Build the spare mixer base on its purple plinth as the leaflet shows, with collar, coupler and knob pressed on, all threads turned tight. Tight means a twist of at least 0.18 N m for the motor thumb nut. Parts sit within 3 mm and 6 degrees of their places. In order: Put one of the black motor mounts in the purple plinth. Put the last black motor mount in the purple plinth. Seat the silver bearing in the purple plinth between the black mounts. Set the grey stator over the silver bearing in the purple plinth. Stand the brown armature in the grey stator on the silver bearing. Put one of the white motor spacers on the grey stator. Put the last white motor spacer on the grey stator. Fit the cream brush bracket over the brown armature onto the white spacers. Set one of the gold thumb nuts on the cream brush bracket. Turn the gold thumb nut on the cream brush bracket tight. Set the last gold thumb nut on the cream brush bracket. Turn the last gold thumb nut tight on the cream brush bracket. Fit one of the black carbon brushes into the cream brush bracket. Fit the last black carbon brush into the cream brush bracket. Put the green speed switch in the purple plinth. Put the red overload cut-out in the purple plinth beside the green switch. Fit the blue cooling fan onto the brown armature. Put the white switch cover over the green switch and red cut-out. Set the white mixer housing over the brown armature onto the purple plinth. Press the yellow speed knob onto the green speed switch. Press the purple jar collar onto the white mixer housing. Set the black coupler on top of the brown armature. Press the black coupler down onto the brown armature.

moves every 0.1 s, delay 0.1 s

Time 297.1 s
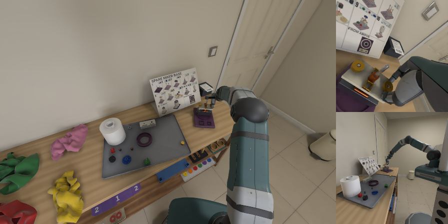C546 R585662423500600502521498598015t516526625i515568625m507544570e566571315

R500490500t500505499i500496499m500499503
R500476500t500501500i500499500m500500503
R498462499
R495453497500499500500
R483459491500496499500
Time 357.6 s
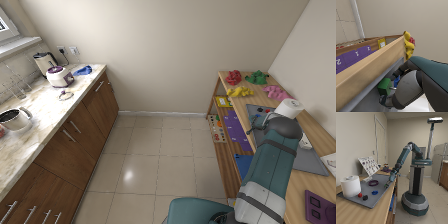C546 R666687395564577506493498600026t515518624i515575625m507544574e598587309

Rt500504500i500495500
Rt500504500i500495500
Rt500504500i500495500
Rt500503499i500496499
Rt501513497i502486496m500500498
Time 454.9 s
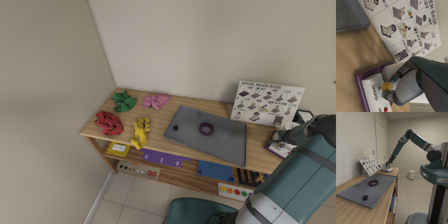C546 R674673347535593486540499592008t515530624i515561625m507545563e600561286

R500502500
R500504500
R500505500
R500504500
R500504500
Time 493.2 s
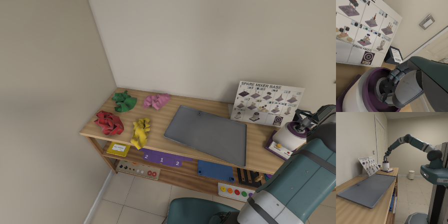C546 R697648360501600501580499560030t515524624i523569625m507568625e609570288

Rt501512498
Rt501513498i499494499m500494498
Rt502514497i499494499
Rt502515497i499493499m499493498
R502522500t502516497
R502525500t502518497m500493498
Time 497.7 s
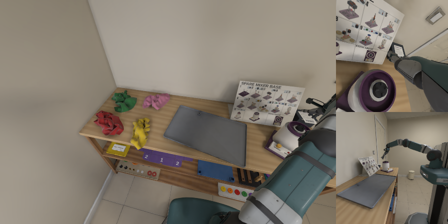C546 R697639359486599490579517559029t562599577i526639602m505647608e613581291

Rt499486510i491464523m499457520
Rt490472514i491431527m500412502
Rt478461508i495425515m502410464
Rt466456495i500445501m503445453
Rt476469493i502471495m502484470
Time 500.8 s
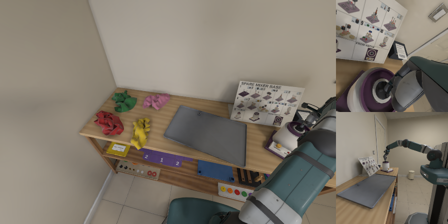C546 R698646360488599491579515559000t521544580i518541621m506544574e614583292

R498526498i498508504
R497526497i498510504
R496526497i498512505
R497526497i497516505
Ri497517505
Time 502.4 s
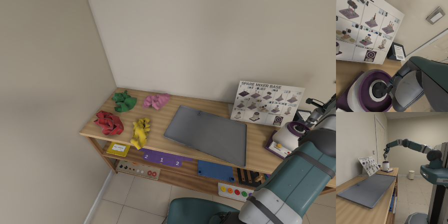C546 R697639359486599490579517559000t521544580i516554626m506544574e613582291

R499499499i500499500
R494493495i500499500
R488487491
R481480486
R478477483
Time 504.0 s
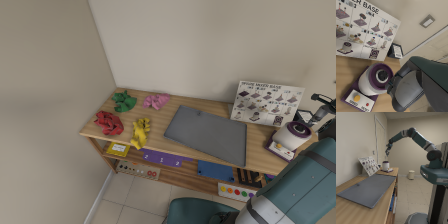C546 R683624348486599490579517559000t521544581i517547624m506544574e599557281

Rt495455541i502549501m498543547
Rt495446525i503537498m499557536
Rt497462506i502525495m500540515
Rt499482498i503512497m500523501
Rm500511499
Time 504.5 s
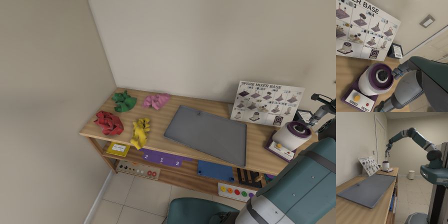C546 R683624348486599490579517559089t515494625i518600626m504596626e600557281

hold
hold
hold
hold
hold
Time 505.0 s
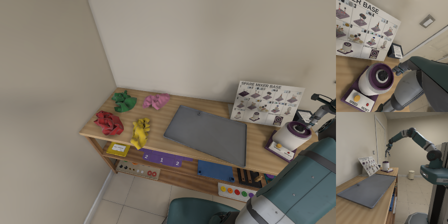C546 R683624348486599490579517559096t515488623i521606624m504606625e600557281

hold
hold
hold
hold
hold
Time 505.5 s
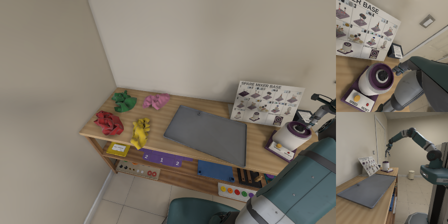C546 R683624348486599490579517559096t515488623i521606624m504606625e600557281

done
